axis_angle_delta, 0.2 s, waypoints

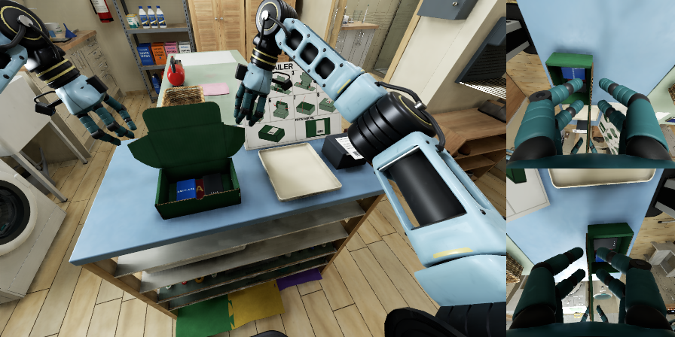R 594 -117 1089, -1 34 -94, -100 5 3, 17, tips 18 -17 130, 19 16 130, -19 16 130, -19 -15 130. L 599 186 1088, -1 -34 -94, 100 5 -3, 21, tips 19 19 131, 19 -18 131, -19 -18 131, -19 19 131. Base. Camera 135 -21 1350, 69 -18 -70, -25 -97 0

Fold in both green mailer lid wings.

right position: 0.9 1.5 -3.1; rotation: 0.01 -0.39 0.92 3.6; gripper: 2.1; thumb: 0.0 -0.1 0.1; index: 0.0 0.3 0.2; middle: 0.0 0.4 0.2; ring: 0.0 -0.4 0.1
left position: 0.5 -1.3 -2.9; rotation: -0.03 -0.42 -0.90 3.7; gripper: 2.2; thumb: 0.0 0.0 0.0; index: 0.0 0.0 0.0; middle: 0.0 0.0 0.0; ring: 0.0 0.0 0.0
base: 0.0 0.0 0.0
